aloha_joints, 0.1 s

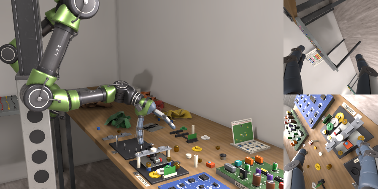R joints -12 -35 127 -65 -58 -125, 339 -328 923, 22 -51 -83, -80 39 -45, 126, tips 0 -75 146, 12 74 147, -12 74 147. L joints -15 -62 114 -5 -87 103, -95 376 826, -34 80 -49, -44 -59 -67, 126, tips 0 75 145, 12 -74 147, -12 -74 147. Torso joints 690. Base. Camera -59 -1327 1330, 31 92 -22, 95 -32 -2
[-0.257, -1.089, 1.990, -0.089, -1.526, 1.800, 1.00, 0.000, 0.075, 0.145, 0.012, -0.074, 0.147, -0.012, -0.074, 0.147, -0.216, -0.618, 2.217, -1.130, -1.018, -2.187, 1.00, 0.000, -0.075, 0.146, 0.012, 0.074, 0.147, -0.012, 0.074, 0.147, 0.690, 0.000, 0.000, 0.000]

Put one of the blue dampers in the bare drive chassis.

[-0.255, -1.089, 1.991, -0.090, -1.525, 1.799, 1.00, 0.000, 0.075, 0.145, 0.012, -0.074, 0.147, -0.012, -0.074, 0.147, -0.151, -0.518, 2.253, -0.917, -1.200, -2.244, 1.00, 0.000, -0.075, 0.146, 0.012, 0.074, 0.147, -0.012, 0.074, 0.147, 0.690, 0.000, 0.000, 0.000]
